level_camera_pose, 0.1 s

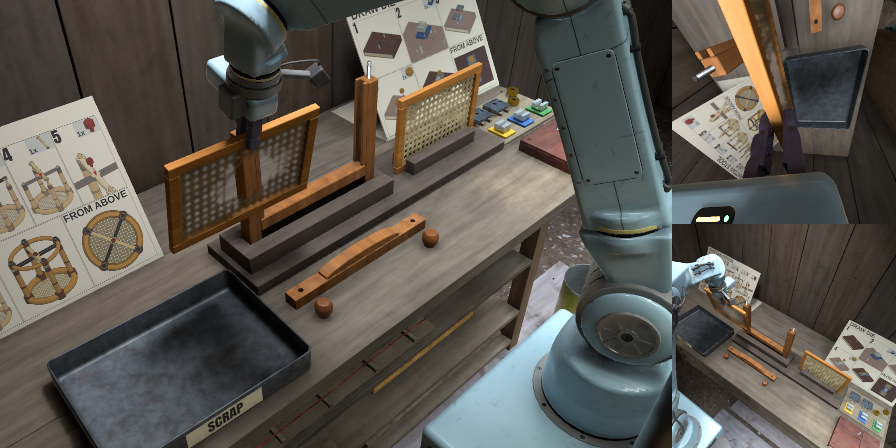R -115 458 754, -15 98 16, 64 22 -73, 11. Base. Camera 779, 0 63 78, 100 0 0
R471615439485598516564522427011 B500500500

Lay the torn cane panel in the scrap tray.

R463623429481596521563528427000
